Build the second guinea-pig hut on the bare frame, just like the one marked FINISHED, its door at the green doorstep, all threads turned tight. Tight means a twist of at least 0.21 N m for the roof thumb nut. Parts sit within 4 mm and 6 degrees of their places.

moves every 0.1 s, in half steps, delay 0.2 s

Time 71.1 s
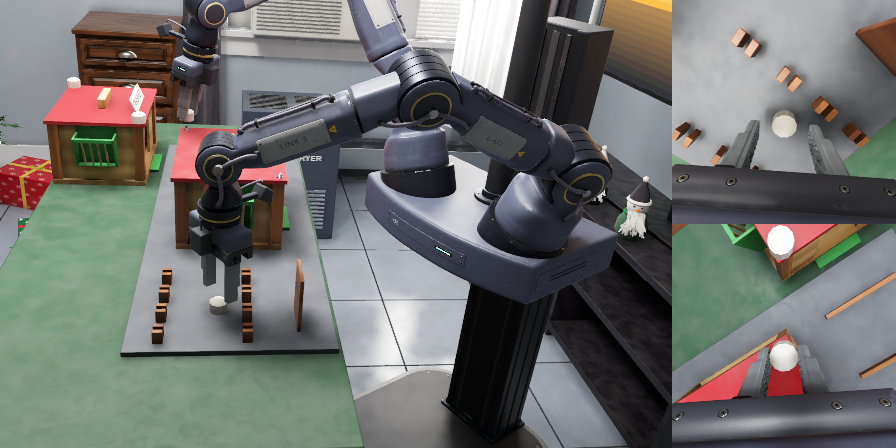C527 R431617587480598507534500594028e507530618 L465653477500600500567500426052e538564483

L501532496499498502460
L501528498499498502460
L503514499
L503504499500500500460
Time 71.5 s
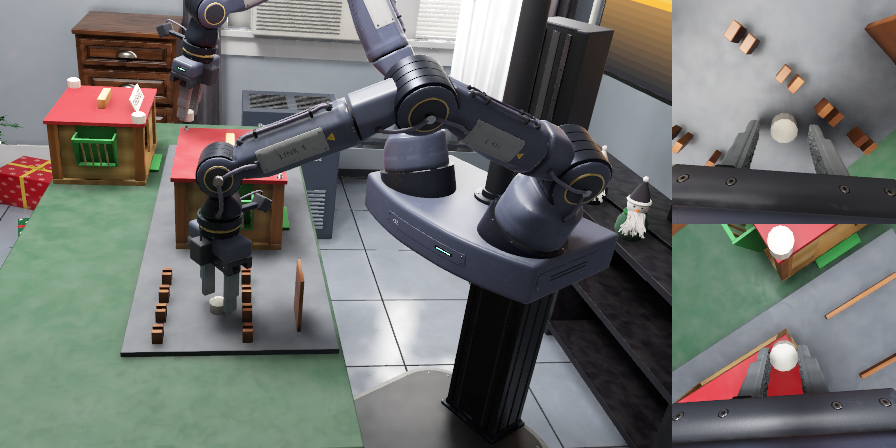C527 R431617587480598507534500594028e507531618 L465658477499600500568500426052e537567483

hold
hold
hold
hold
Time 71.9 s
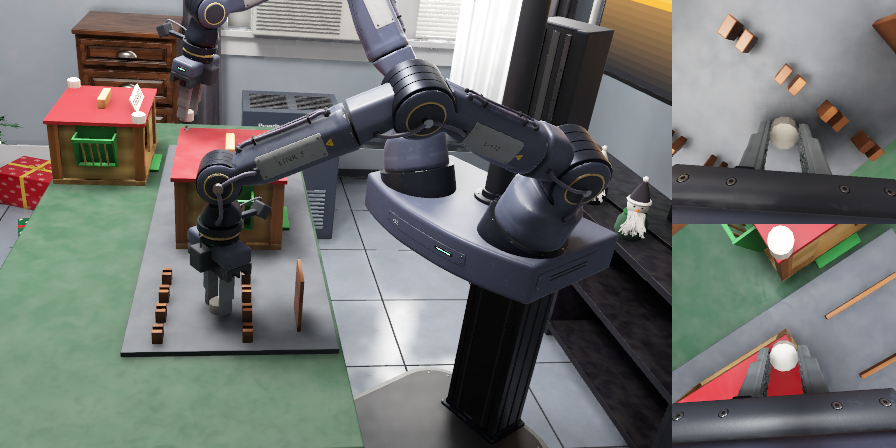C527 R431617587480598507534500594028e507530618 L465661477499600500568500427029e536568483

hold
L504498500
L504496500
L504496500
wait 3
L504472500
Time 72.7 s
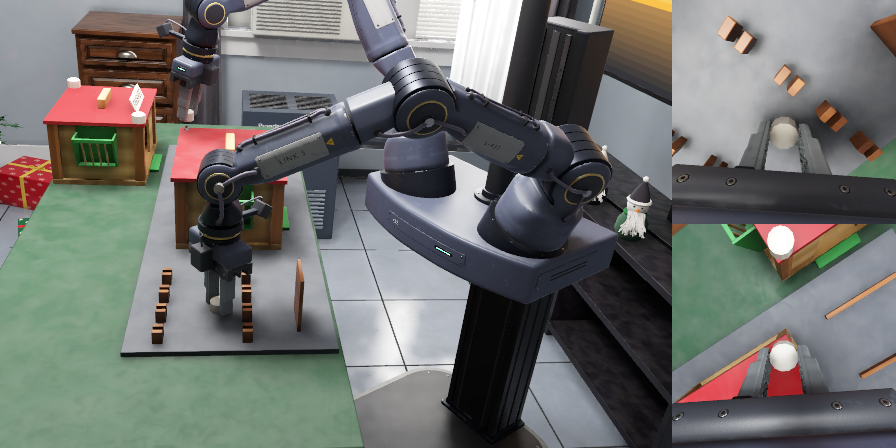C527 R431617587480598507534500594028e507530618 L465660477499600500568500427029e536567483

L504446501500498500500
L505416508500492500500
L510404519500482500500
L515400534500468500500
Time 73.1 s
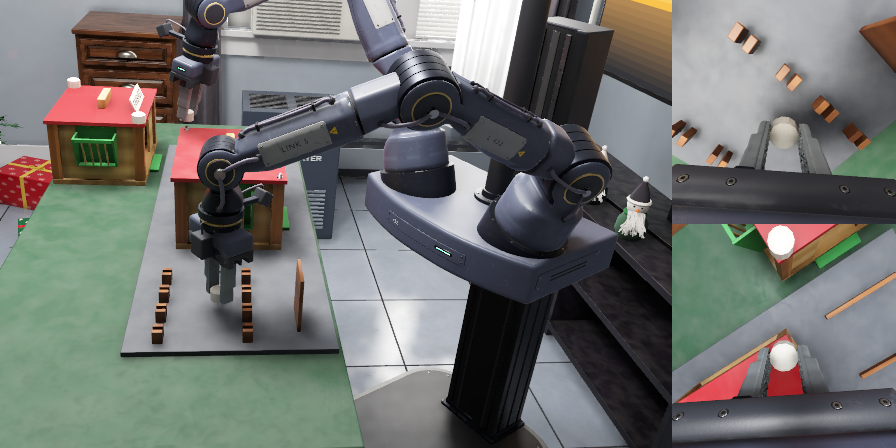C527 R431617587480598507534500594028e507530618 L465653477499600500569500428029e538564483

L521406546500456500500
L525418563500442500500
L529436575501430498500
L533454583501424498500e523458545
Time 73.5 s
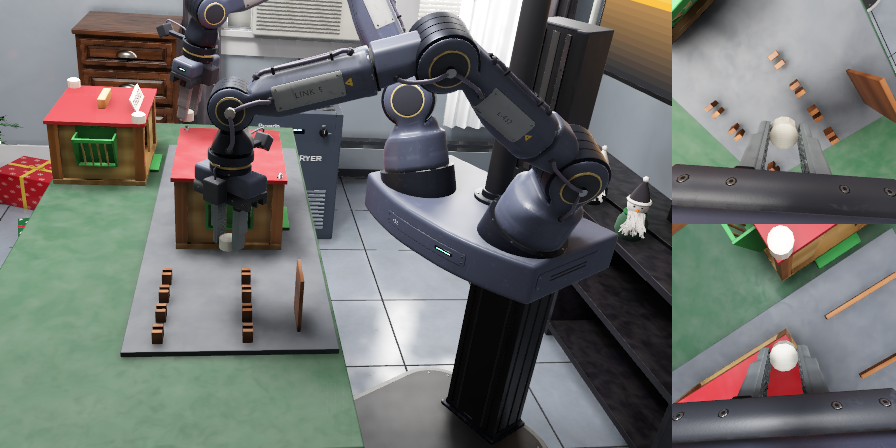C527 R431617587480598507534500594028e506531618 L468632485499600499586501449029e543552489

L533468583500420500500
L533478581502420501500
L533482583502420501500
L533482583500420500500
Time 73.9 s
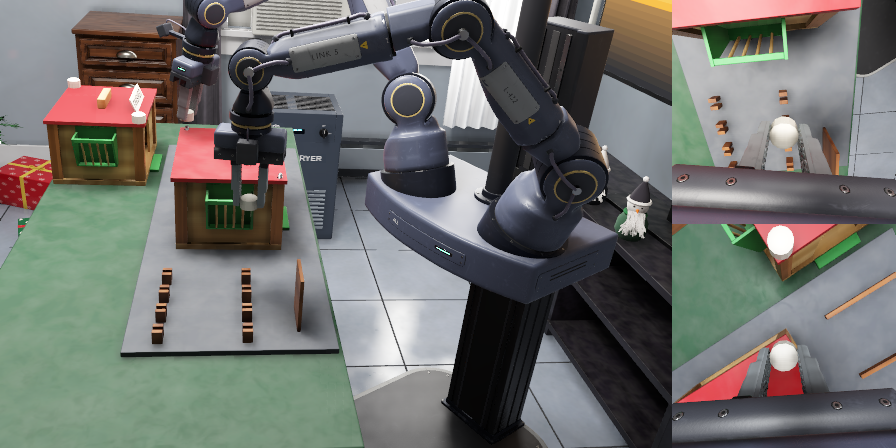C527 R431617587480598507534500594028e506531618 L475623503500600499600500503029e549541499

L533482583500420500500
L533484583500422500500
L531484576500426500500
L524486561500442500500
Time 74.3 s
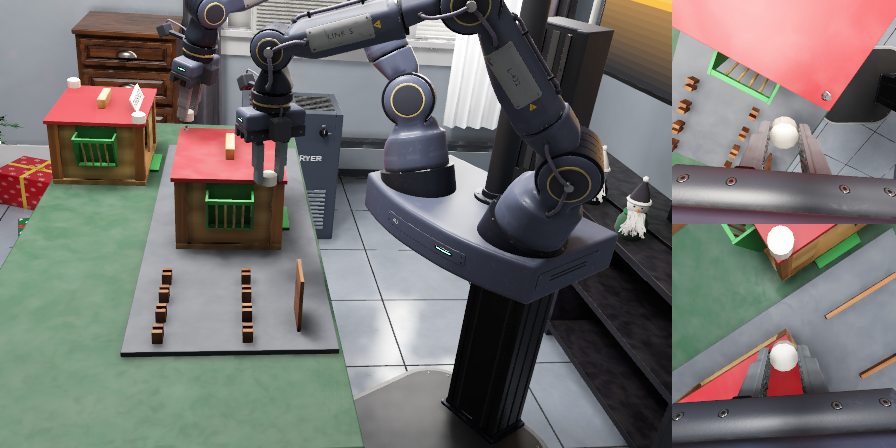C527 R431617587480598507534500594028e506531618 L481620521500600499581500558029e554535511

L517490541500460500500
L511496521502478501500
L506498507
L503498499500500500500
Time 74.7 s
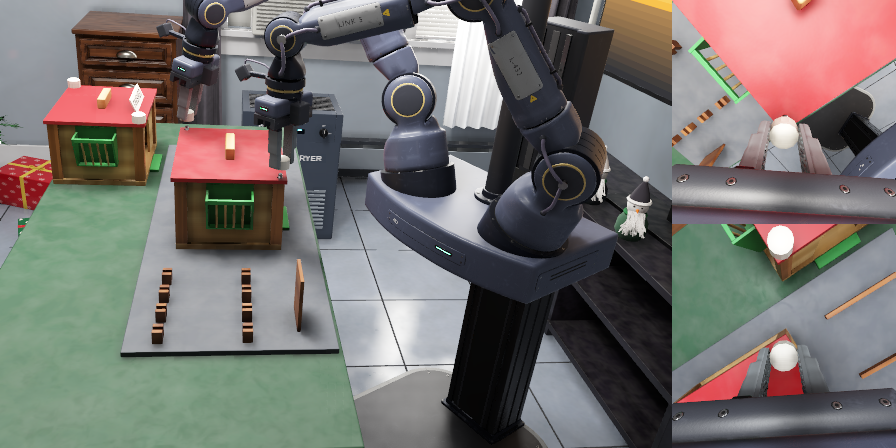C527 R431617587480598507534500594028e506531618 L485618532500600499554500584029e558533521

hold
hold
R504508500498500499500 L501508498
R505516498 L499518497
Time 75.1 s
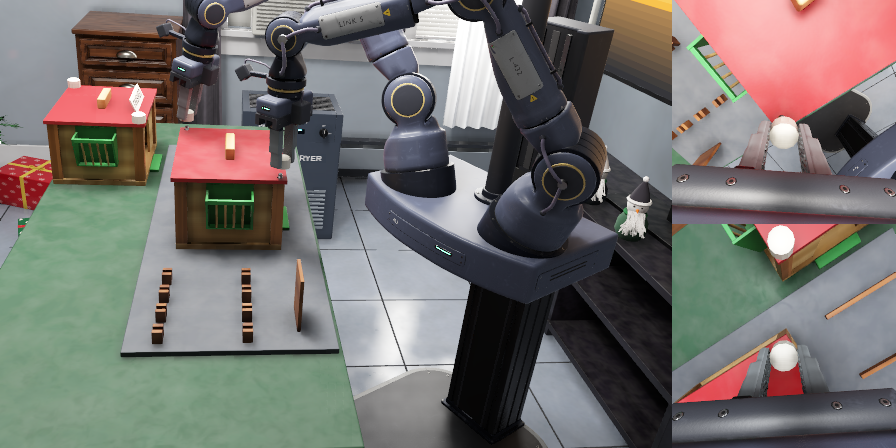C527 R431617587480598507534500594028e506531618 L485618533500600500553500585029e558533522

R503516499 L499518497498500499500
R503510499 L501512498
R503510499 L502508501
R503508499 L504508500
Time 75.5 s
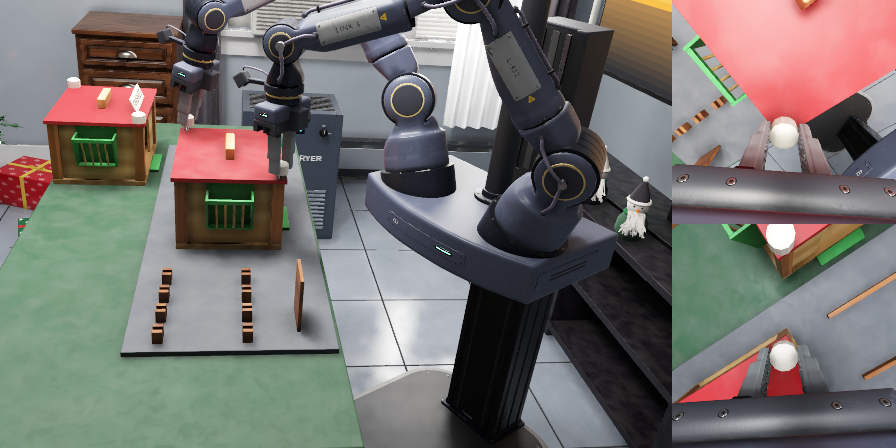C527 R431620587481598506534501594028e505531618 L484621532501600499553501585029e557534522

L503504499
hold
hold
R504502501500544500500 L503504499500546500500
R504502501500588500500 L503504499500592500500
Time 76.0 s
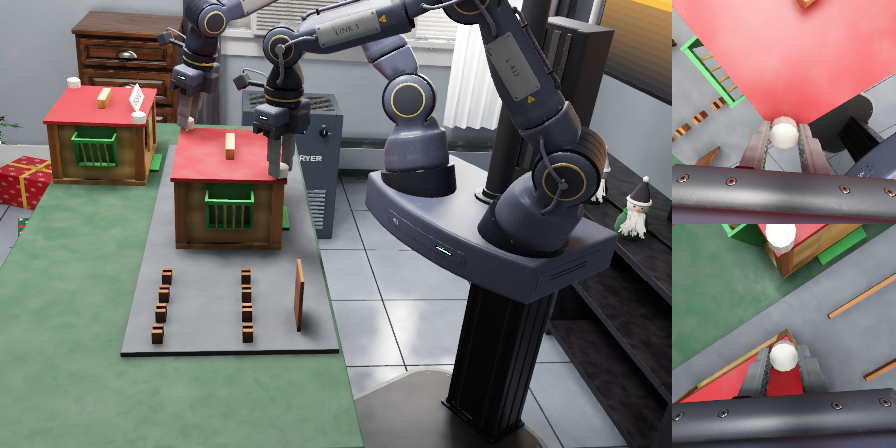C527 R431621586481598506534500594028e505532618 L484622532500600499553501585029e556534522

R504502501500604500500 L503504499501610498500
R504502501500606500500 L503504499501612498500
R504502501500608500500e467520481 L503504499501616498500
R504502501500608500500 L503504499501616498500
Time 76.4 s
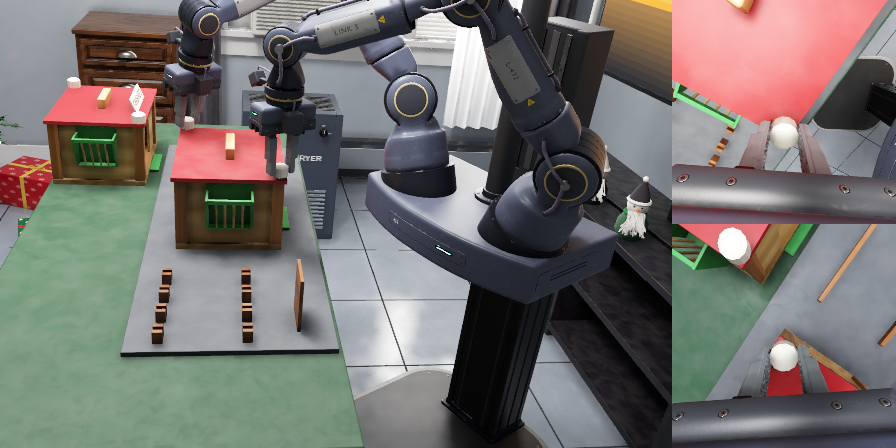C527 R431621587486598515575500567028e501533614 L484622532500600498588501547029e556534518

R504502501498606499500 L503504499501612498500
R504502501500608500500 L503504499501612498500
R504502500500608500500 L503502499501614498500
R504502500500606500500 L503502499501614498500
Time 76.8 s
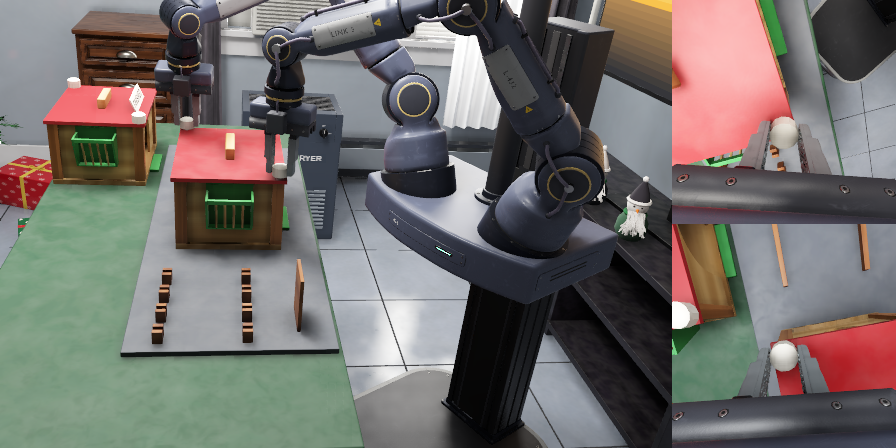C527 R431621587501598520600500493028e495536610 L484622532500600499594499465029e554535511

R504502500500606500500 L503502499501614498500e486516463
R504502500500610500500 L503502499501616498500
R504502500500606500500 L503502499501612498500
R504502500500606500500 L503502499501612498500
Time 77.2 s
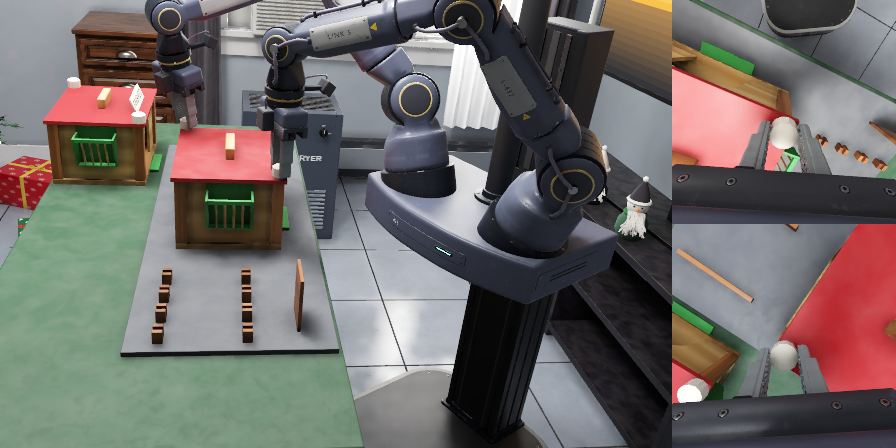C527 R431622587515598513565500424028e491539607 L484622532500600499536499407029e552537504

R504502500500608500500 L503502499501614498500
R504502500500606500500 L503502499501614498500
R504502500500610500500 L503502499501616498500
R504502500500610500500e517488511 L503502499501614498500
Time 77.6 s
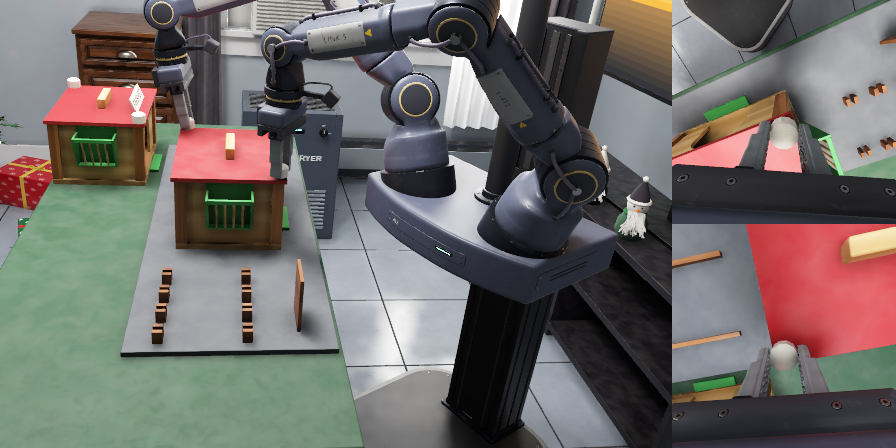C527 R431622586520598499493500400028e491538607 L484622532500600499456499410029e551540497

R504502500500608500500 L503502499501616498500
R503502499498606499500 L502502501501614498500
R503502499499606497500 L503502499501612498500e487524472
R503502499501606498500 L503502499501612498500
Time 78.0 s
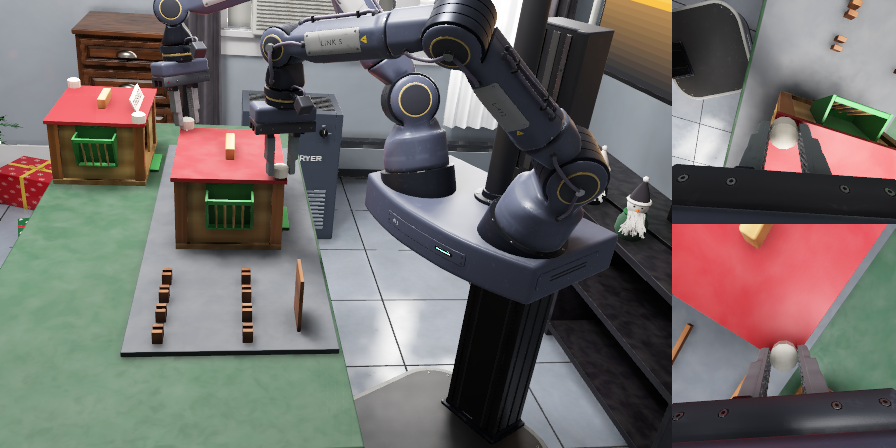C527 R431622586513598485424500435028e496535608 L484622532500600498404500474029e548544492

R503502499500604500500 L504502500501614498500
R504502501500594500500 L504500500501610498500
R504502501500562500500 L504500500501594498500
R504502500501524498510 L504500500501566498510
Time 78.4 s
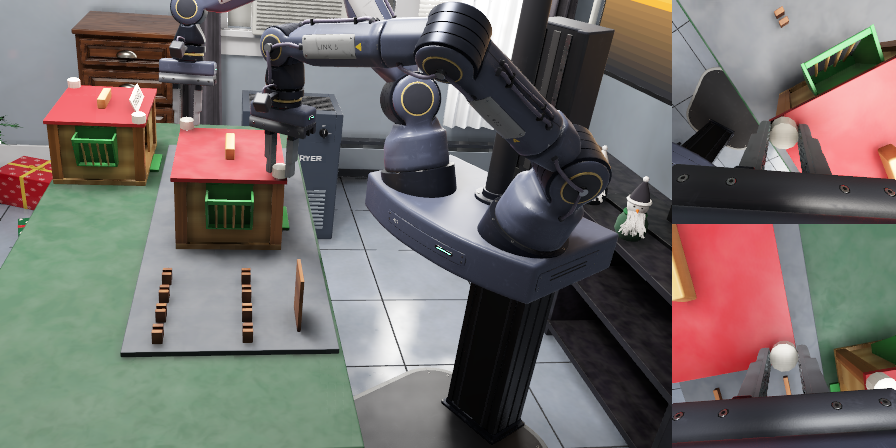C527 R431622586499598479400500506028e502530608 L484622532500600498415501552029e546548487

L504500500501536498509
R504500500500500500500
L503500499
hold
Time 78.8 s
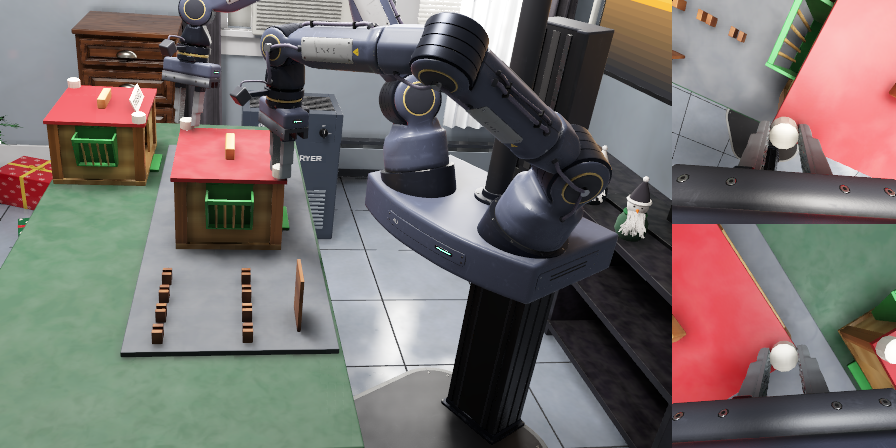C527 R431622586493598481406500534028e505529607 L485622532500600499452501588037e545551485

R503498499
hold
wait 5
R503498497509454505500 L502498501499454502500
R503500499520406510500 L502498501499408502500e506488513
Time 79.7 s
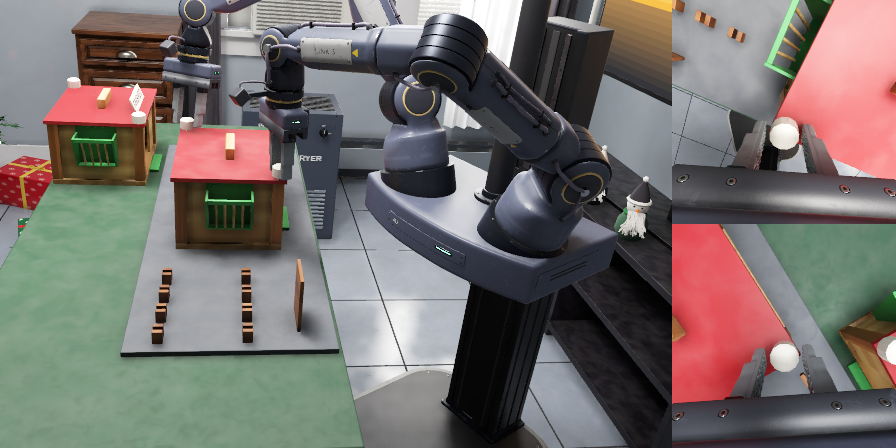C527 R431622586493598481406500534038e505529607 L485623532501600499453501588038e545551485

R504502501522388510500 L504498500499390502500
R504502501521384508500 L503498499499386502500
R504502501520386503500 L502498501499388502500
R503502499519388501500 L502498501499388502500
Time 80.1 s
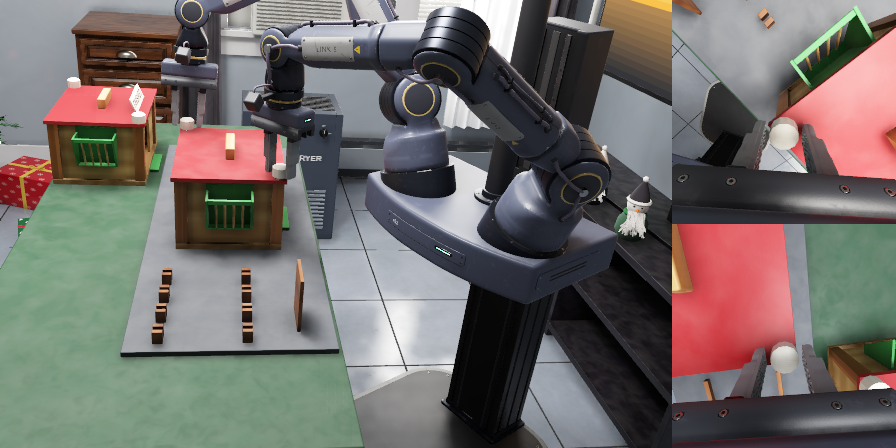C527 R431622586497599488402494479038e503530607 L484623532500600499414501551038e546549487

R503500499511388500500 L503498499499388502500
R502498501504386500500e489510517 L504498500499390502500
R504498501502386501500 L504498501499390502500
R504498500500384500500 L504500500499386502500e506488519
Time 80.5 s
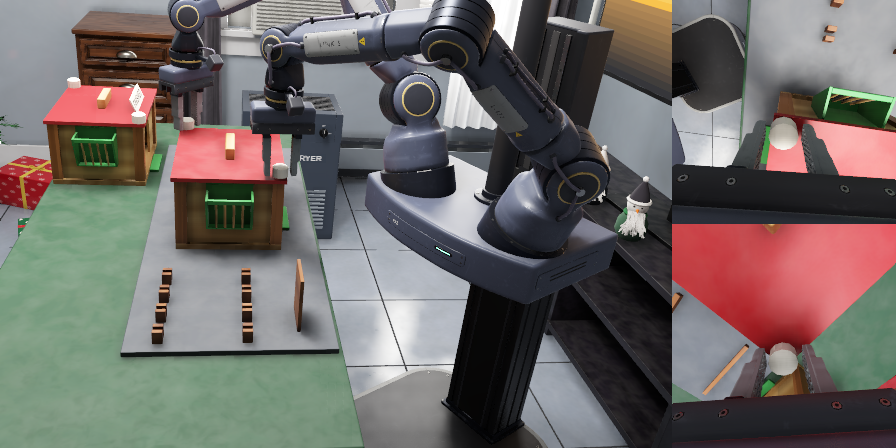C527 R431623586500600499452500412038e500532607 L484623532500600498405500470038e548544493

R503498499500384500500 L503500499501386503500
R503498499500382500500 L503498499501384503500
R503498499500384500500 L503496499499386502500
R502498501500388500500 L503498499500390500500
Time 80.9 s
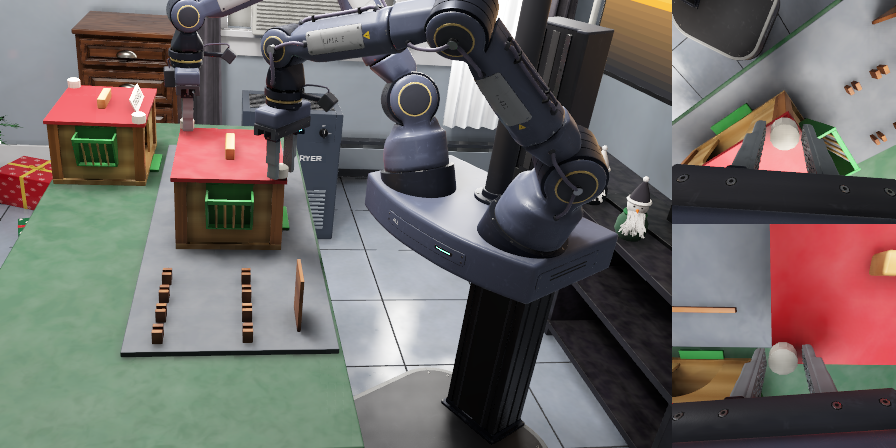C527 R431623586500600500534500406038e499533610 L485623532500600499458499409038e550541497

R503498499500388500500 L503500499499390502500
R503498499499384502500 L502500501499386502500
R504498500499384502500 L504498501499388502500
R504498500500384500500 L503498499499388502500
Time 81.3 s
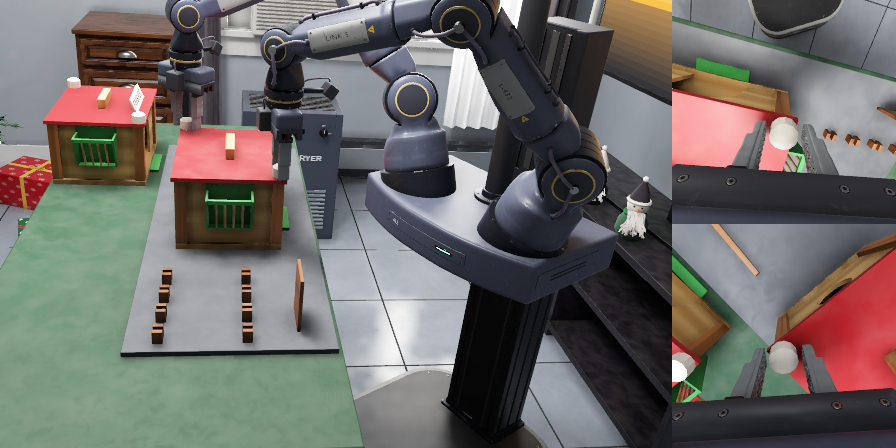C527 R431623586501600500593500464038e499534613 L484623532500600499539498408038e552537504

R503498499500384500500e492514521 L503498499499386502500
R503498499500384500500 L503498499499386502500
R502498501500386500500 L504498500499388502500
R503498499499392502500 L503498499499392502500
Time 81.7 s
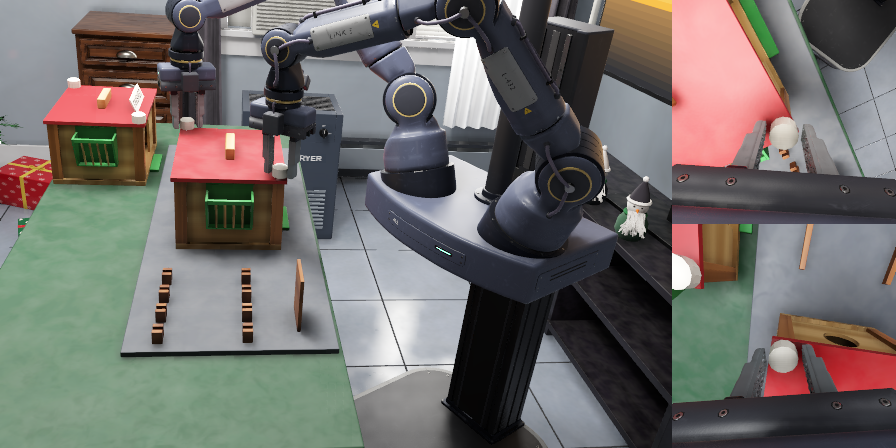C527 R431623586500600500588500547038e498536617 L484623532501600498595499468038e554535511

R503498499499432502500 L503498499499422502500
R504498501500474500462 L502498501499456502462
R504498500500494500500 L504500500500482500500
R503498499
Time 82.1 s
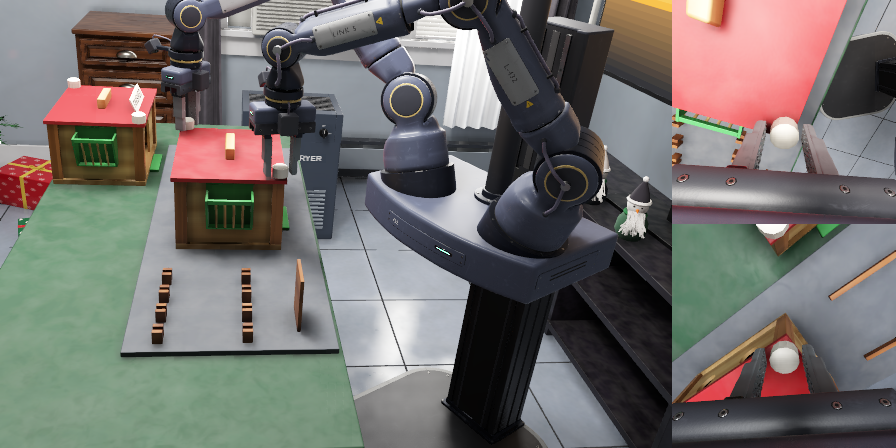C527 R431623586500600500536500593038e497538620 L484622532501600498592500540038e555534517

L503500499500500500500
hold
hold
hold
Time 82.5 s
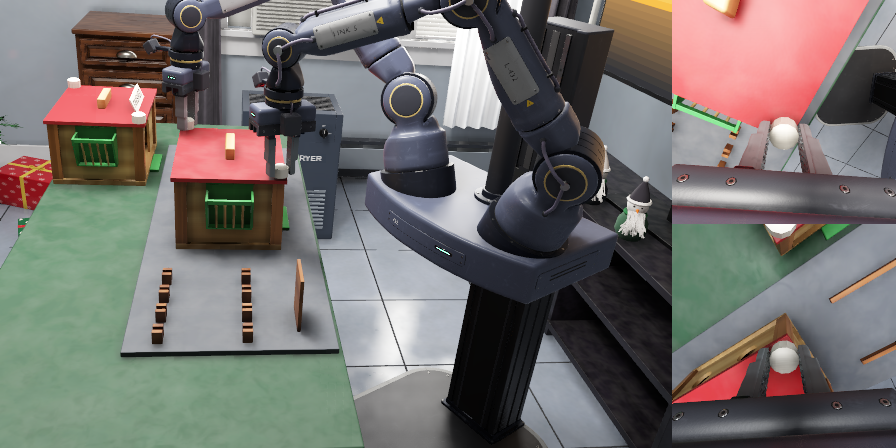C527 R431623586500600500534500594029e497538620 L484623532501600499588500547029e555534518

hold
R503498499500546500500 L503498499500546500500e496502477
R503498499500594500500 L503498499502594501500
R503498499500612500500 L503498499503612499500
R503498499500612500500 L503498499501612498500
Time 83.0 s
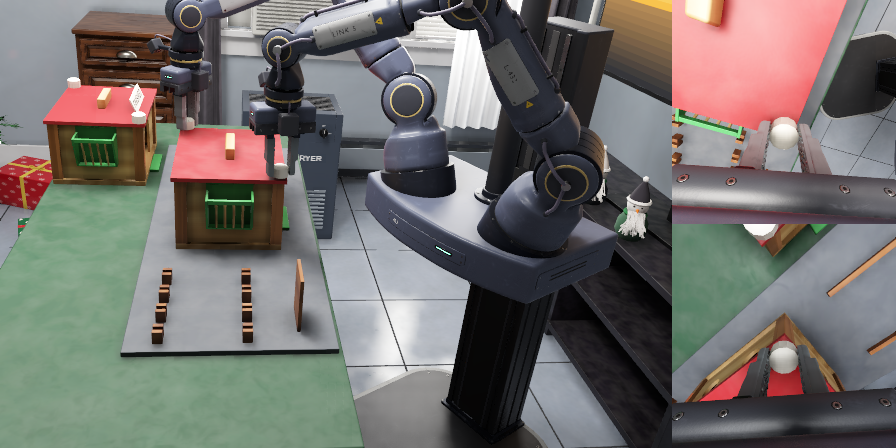C527 R431623586500600500554500584028e497537619 L484623532501600498597500526029e555534516

R503498499500610500500 L503498499501610498500
R504498500500614500500 L503498499501612498500
R504498500500612500500 L503498499501612498500
R504498500500614500500 L503498499501614498500
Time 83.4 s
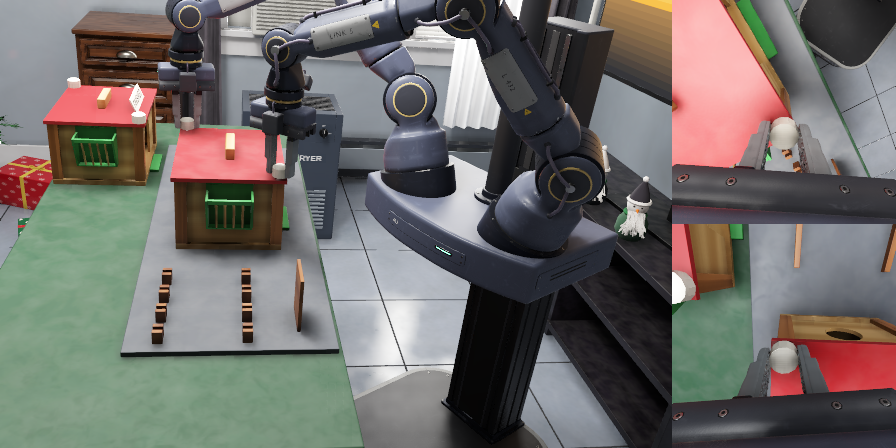C527 R431623586500600500599500517028e498535615 L484623532500600499584499446029e554536509

R504498500500614500500e499498491 L503498499501614498500
R504498500500612500500 L503498499500612500500
R504498500500614500500 L503498499500614500500
R504496500500614500500 L503498499500612500500
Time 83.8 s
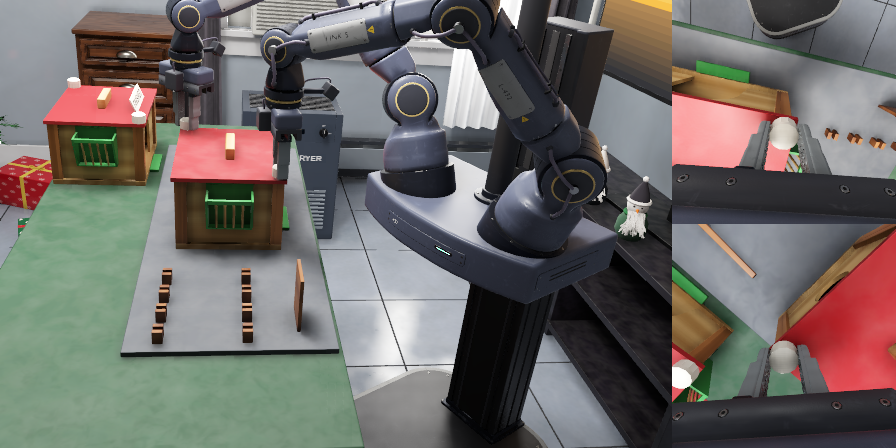C527 R431623586500600500578500438028e499534613 L484623532501600499516499401029e552538502

R504496500500612500500 L503498499501610498500
R505496498498614499500 L503498499501614498500
R505496498498614499500 L503498499500616500500e485524471
R505496498500612500500 L503498499500614500500
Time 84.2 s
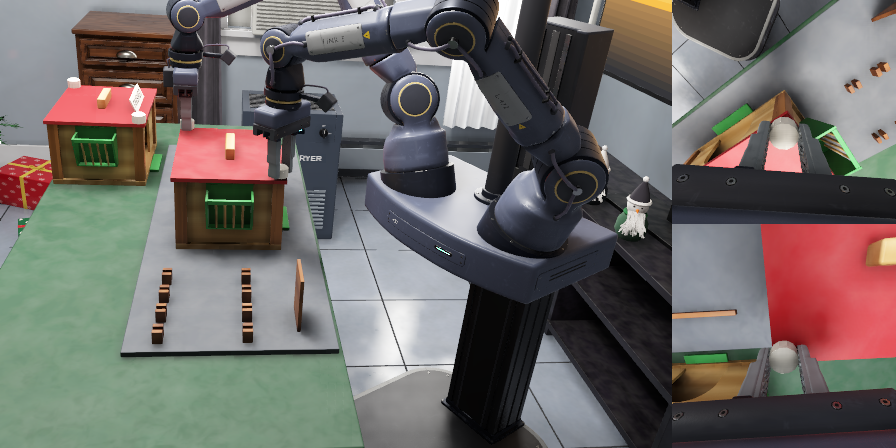C527 R431623586500600500505500400028e499533609 L484623532501600499438500422029e550541497

R505496498500612500500 L504498501501612498500
R505496498498612499500 L504498501501612498500
R505496498498614499500 L504498501501614498500
R503496497500614500500 L504498501501612498500
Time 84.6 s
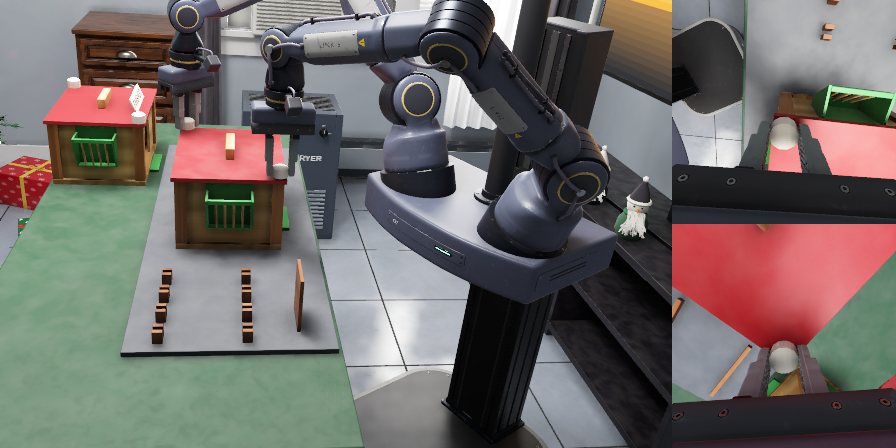C527 R431623587500600500430500429028e500531606 L484623532500600498400500494029e548545491

R503496497500612500500 L504498501501612498500
R503496497498610499500e500498489 L504498501501612498500
R503496497498614499500 L504498501501614498500
R503496497500610500500 L504498501501610498500e486530482
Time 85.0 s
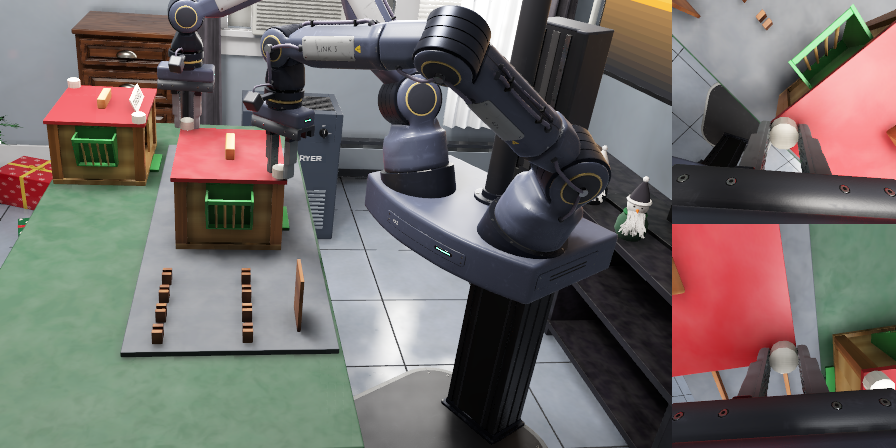C527 R431623587500600500400500504028e501531602 L484623532500600498429501570029e546549487

R503496497500588500500 L504498501501590498500
R503496497500566500510 L504498501501568498510
R503496497500536500500 L504498501501534498509
hold
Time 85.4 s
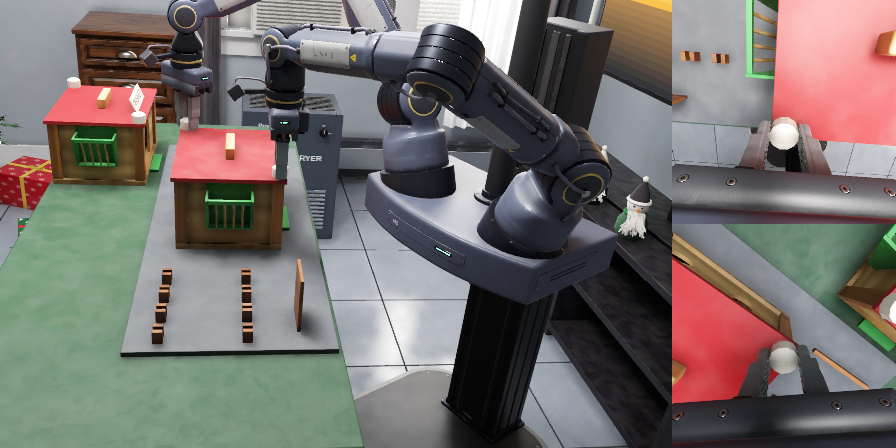C527 R431623587500600500428500569028e501530600 L484623532500600498493502600029e544554483

L502498501500502500500
R502498501
hold
hold
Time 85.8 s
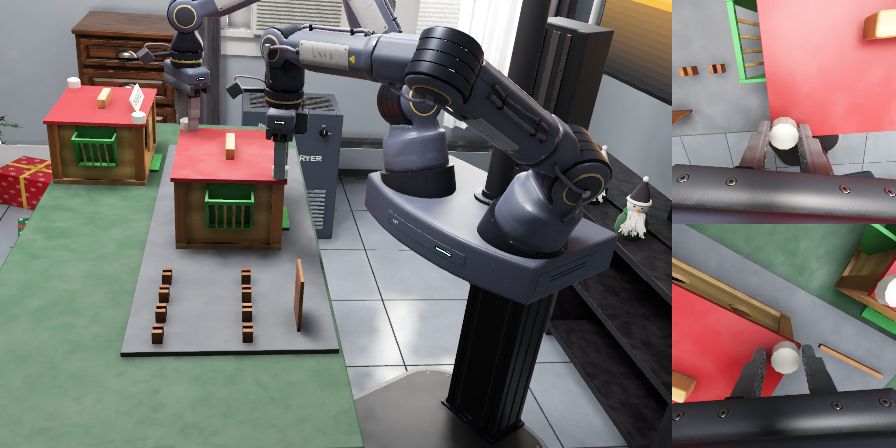C527 R431623586500600500435500576038e501530599 L484623532500600498503502600029e544555483

L504498500
hold
hold
hold
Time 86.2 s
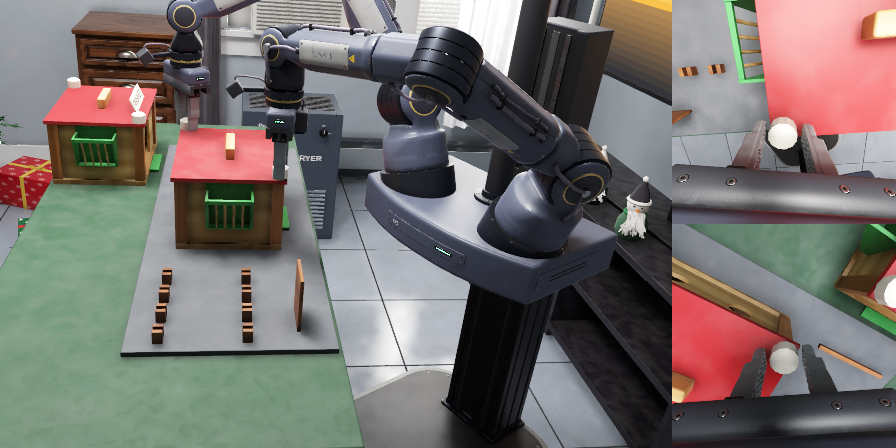C527 R431623586501600500435500576038e501530599 L485623532500600499503501600038e544555483

R503498499499454502500 L503498499500454500500
R504498500499408502500 L503498499499406502500
R504498501500390500500 L502498501499388502500
R502498501500388500500 L504498501499390502500
R503498499500388500500 L503498499499390502500e506484513
